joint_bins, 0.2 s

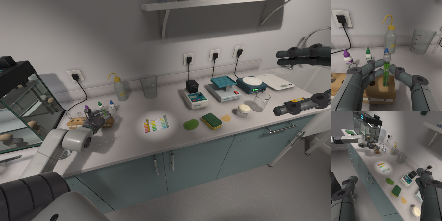R joints 72 41 -29 125 107 -74 61, 472 -32 1297, 8 89 -45, 93 10 36, 126, tips 0 -75 146, 12 74 147, -12 74 147. L joints -37 22 55 128 -150 31 -72, 401 637 991, 82 51 -24, 53 -85 -1, 8, tips 0 13 144, 12 -13 146, -12 -13 145. Torso joints 258. Camera 131 47 1443, 63 43 -65, 52 -85 -6

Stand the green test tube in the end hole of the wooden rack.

128 128 128 128 128 128 128 255 128 128 128 128 128 128 128 128 128 132 113 121 123 125 103 115 0 128 128 128 128 128 128 128 128 128 128
